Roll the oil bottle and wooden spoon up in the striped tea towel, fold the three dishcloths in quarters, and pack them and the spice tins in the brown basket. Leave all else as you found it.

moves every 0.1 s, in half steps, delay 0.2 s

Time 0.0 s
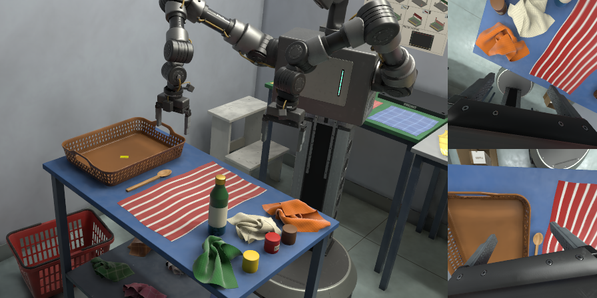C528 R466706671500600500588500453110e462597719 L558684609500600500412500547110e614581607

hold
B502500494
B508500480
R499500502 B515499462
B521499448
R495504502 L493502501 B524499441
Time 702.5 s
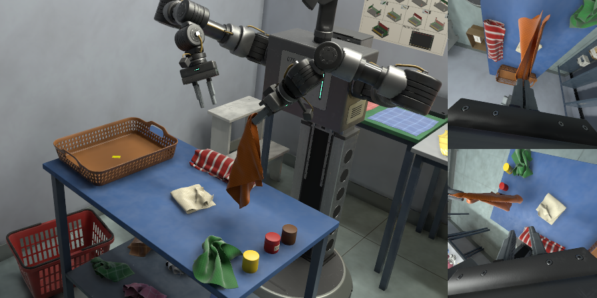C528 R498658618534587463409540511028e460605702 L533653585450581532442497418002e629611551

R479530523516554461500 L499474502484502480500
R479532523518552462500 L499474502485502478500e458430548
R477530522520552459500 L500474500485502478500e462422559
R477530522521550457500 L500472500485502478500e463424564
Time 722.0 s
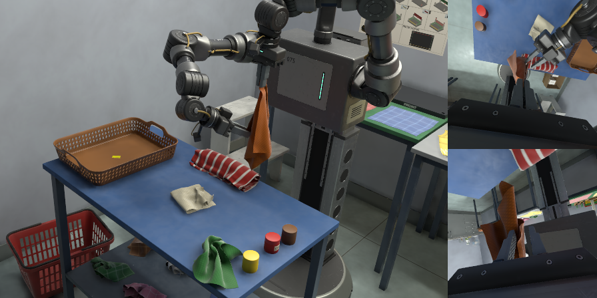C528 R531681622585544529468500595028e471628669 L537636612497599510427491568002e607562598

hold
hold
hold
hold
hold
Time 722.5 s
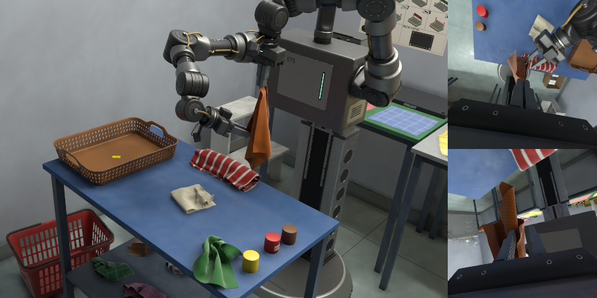C528 R531681622585544529468500595028e471628669 L537636612497599510427491568002e607562598

hold
hold
hold
hold
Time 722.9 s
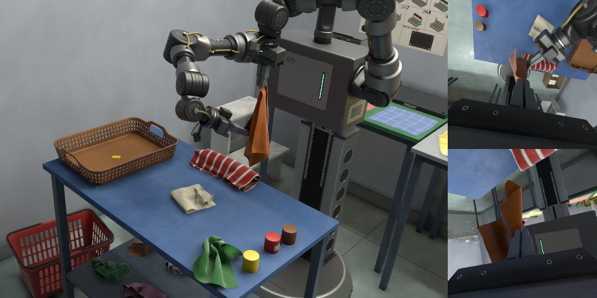C528 R531681622585544529468500595002e471628669 L537636612497599510427491568002e607562598

hold
hold
hold
hold
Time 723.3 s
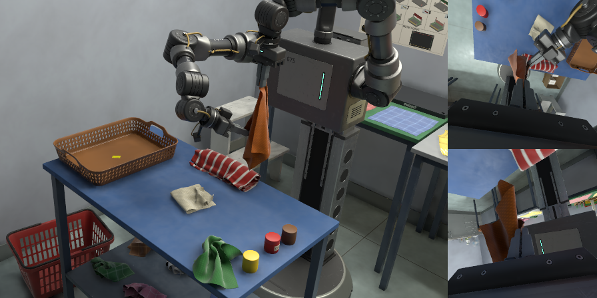C528 R531681622585544529468500595002e471628669 L537636612497599510427491568002e607562598

hold
hold
hold
hold
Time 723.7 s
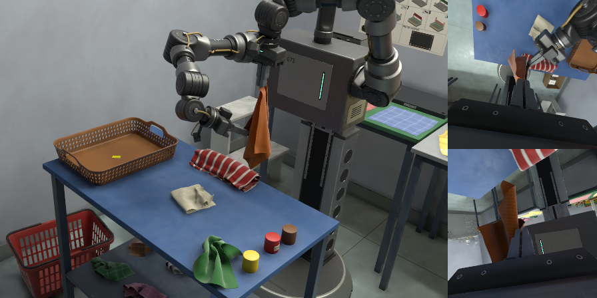C528 R531681622585544529468500595002e471628669 L537636612497599510427491568002e607562598

hold
hold
hold
hold
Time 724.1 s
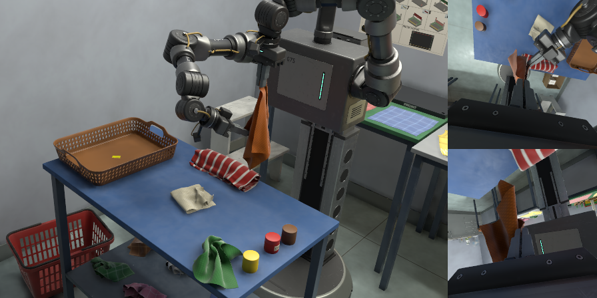C528 R531681622585544529468500595002e471628669 L537636612497599510427491568002e607562598

hold
R492498489495500504500 L509506500500474500500
R484496475492500507500 L516512500502448501500
R480494469489502508500 L520514497504438500500
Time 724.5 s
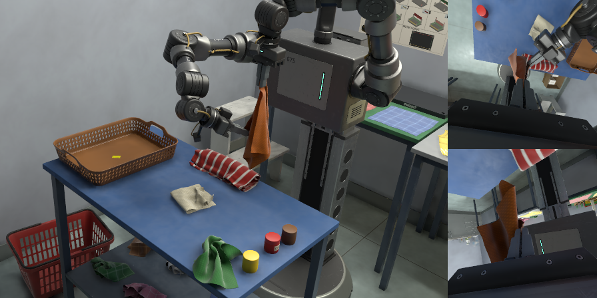C528 R531681622585544529468500595002e471628669 L537636612497599510427491568002e607562598

R482494470489502508500 L520514497504436500500
R479494471488502509500 L519512499504434500500
R478494473490502510500 L518512501505434498500
R478496473490502510500 L518514501507434499500e522514471
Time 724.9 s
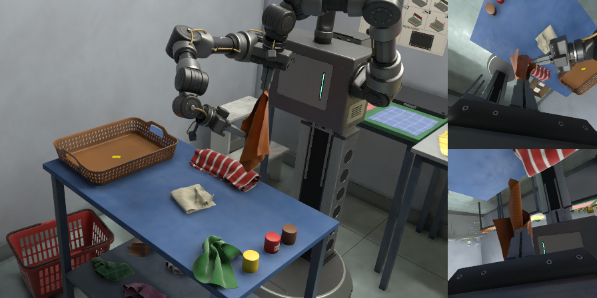C528 R527680616583550525468505595002e474623667 L540638612493599510405490531002e611565591

R479496471489502508500 L519514499507436499500
R480494469489502508500 L520512497509436500500
R482494470488500509500 L519514499509436500500
R491494466484500509500 L522518498510436499500
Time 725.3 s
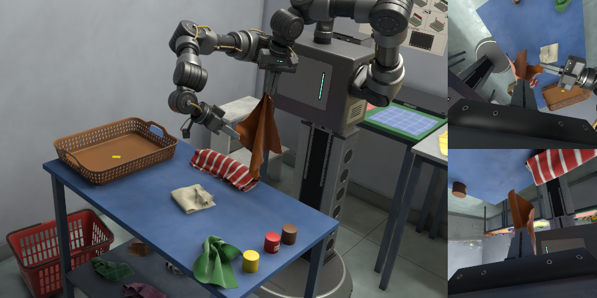C528 R522679610579558520469510595002e477618665 L544641611489599510402490482002e615568585

R502492462479500509500 L525520495511440497500
R507492461476500510500 L526522494514440496500
R508492459474500511500 L526522494514440494500e524520472
R507492458475498512500 L524522493514440494500e525520475
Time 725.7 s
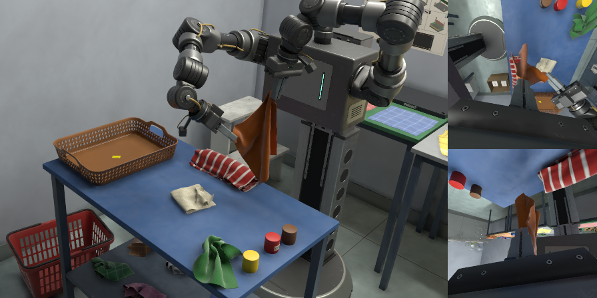C528 R520677602575565512468519593002e480615663 L549645611485598510421494439002e619572578

R506492460475498512500 L525522495514440494500e524522472
R507492461475498512500 L526524494514440494500e524524472
R507492461475498512500 L526522494514440494500e526522473
R506492460475498512500 L526522494515440492500e527524476
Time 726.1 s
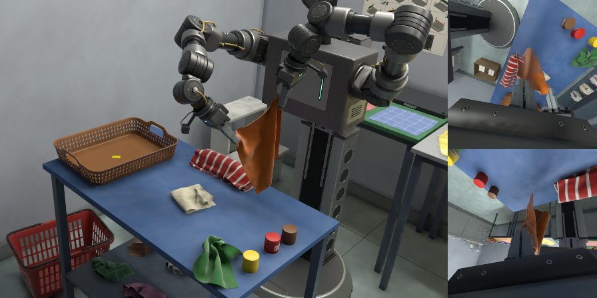C528 R522676594569572501465533588002e482613662 L554650609483598514455505411002e624577572

R507492458475498512500 L526522494515438492500e526524477
R508492459475498512500 L526524494516440491500e527524478
R510492460477498513500 L524524493516444491500e529522479
R516496461478498511500 L525526491515454492500
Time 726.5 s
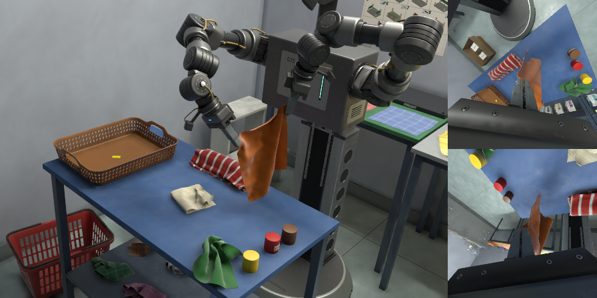C528 R523674585563577489460544580002e484612661 L560655608481597517500517401002e630582566

R524500460478500511500 L527528487514466494500
R528502461480500512500 L528530486513472493500
R529502459480498512500 L526528485513474493500
R529502459480498512500 L526528485513474493500
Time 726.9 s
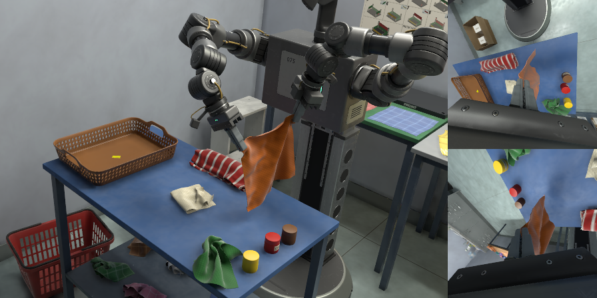C528 R526673576556579477454553571002e486611660 L566661606480596521534527410002e636588561

R528502461482498513500 L526530485513476493500
R528502461482498513500 L528530486511476492500
R528502461480498512500 L528530486511474492500
R528502461480500512500 L526530485511474492500
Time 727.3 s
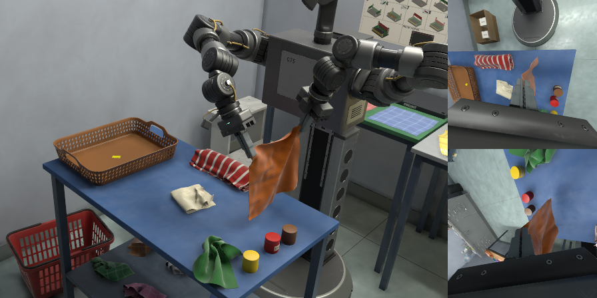C528 R533674567549580466448558563002e490611656 L571667602480594527552533421002e643596557

R527500462482500513500 L525528486511476492500
R517500477489500508500 L515516492507486495500
hold
hold
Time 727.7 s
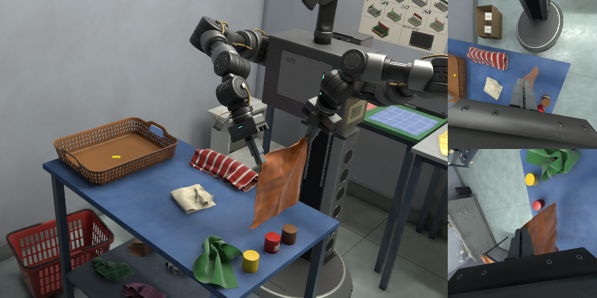C528 R539674559542579456442561554002e496611653 L577674599480593531567536435002e650603554

hold
hold
hold
hold
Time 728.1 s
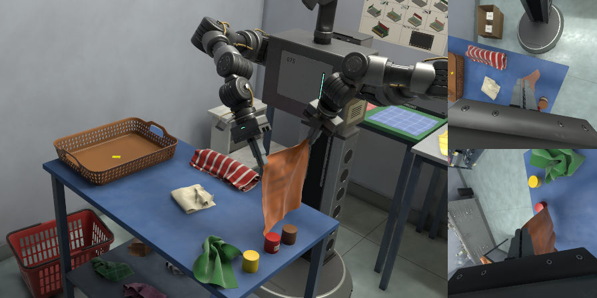C528 R539674558541579454441561553002e496611652 L578674599481593532569536437002e650604554

hold
L500500500
hold
hold
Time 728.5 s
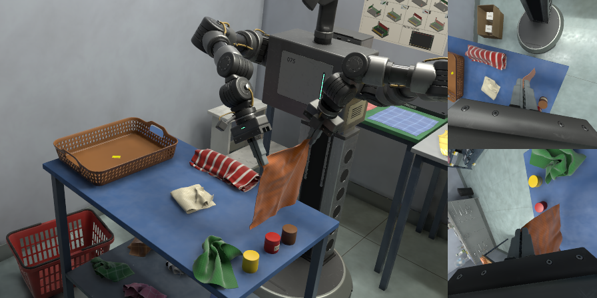C528 R539674558541579454441561553002e496611652 L578674599480593532569536437002e650603554

hold
hold
hold
hold
